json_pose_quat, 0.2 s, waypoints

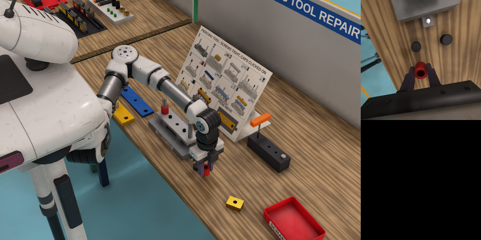R 602 -102 41, 0 0 -100, 100 0 0, 29. Base. Camera -26 -871 1140, 42 62 -66, 82 -57 -1
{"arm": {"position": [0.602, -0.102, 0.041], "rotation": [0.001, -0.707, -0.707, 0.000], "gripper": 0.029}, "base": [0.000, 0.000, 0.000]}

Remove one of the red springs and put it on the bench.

{"arm": {"position": [0.602, -0.102, 0.016], "rotation": [-0.001, -0.709, -0.705, 0.001], "gripper": 0.000}}
